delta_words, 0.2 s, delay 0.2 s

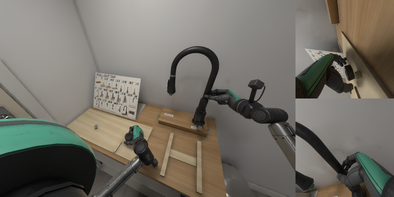R 297 306 419, -68 40 61, 66 -2 75, 19, tips 24 29 124, 24 63 125, 5 62 124, -10 43 56, -22 42 51. L -135 517 339, -78 54 32, -39 0 -92, 66, tips 15 -7 125, 23 -87 126, 6 -88 126, -10 -40 66, -22 -39 60. Base. Head 32 31. Camera 1339, -3 59 81, 100 5 0

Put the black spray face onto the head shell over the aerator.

R down 2 away 1 tipnear 1 close 15t507542478i497478491m500480488r500500500l500500500 L down 6 away 1 tipaway 0 close 2t500498500i500502500m500502500r500500500l501500500 B500500500
